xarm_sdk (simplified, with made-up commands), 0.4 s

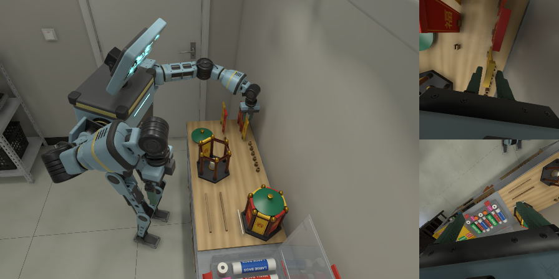R 378 -453 592, 0 0 -100, 0 100 0, 110. L 573 395 182, -2 -1 -100, 93 36 -2, 29. Base. Camera 605 -877 1273, -14 68 -72, 97 24 4
right.set_servo_cartesian([378.4, -452.9, 592.5, -180.0, -0.1, 179.9])
right.set_gripper_position(850)
left.set_servo_cartesian([572.9, 394.9, 182.4, -179.0, 0.0, 110.9])
left.set_gripper_position(223)
base.move(0.0, 0.0, 0.0)

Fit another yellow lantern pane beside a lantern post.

right.set_servo_cartesian([378.5, -452.9, 592.4, -180.0, -0.1, 179.9])
left.set_servo_cartesian([572.9, 394.8, 183.4, -179.0, 0.0, 110.9])
left.set_gripper_position(0)
base.move(0.1, -0.1, 0.0)
